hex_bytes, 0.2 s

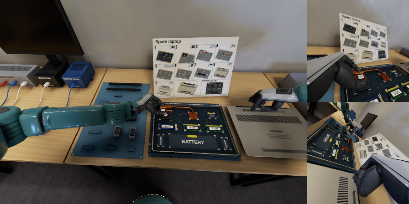R 429 433 318, -12 99 7, -83 -14 53, 0, tips 21 44 81, 17 47 124, 6 43 75. L 39 453 332, 79 61 -4, -6 1 -100, 14, tips 14 -26 124, 16 -65 125, 6 -46 63. Base. Camera 529, 0 77 63, 100 0 0

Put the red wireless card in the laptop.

800800800800800800FFF8008008008008008008008008009987219F7817802805FF1800800800800800800800800800800800800
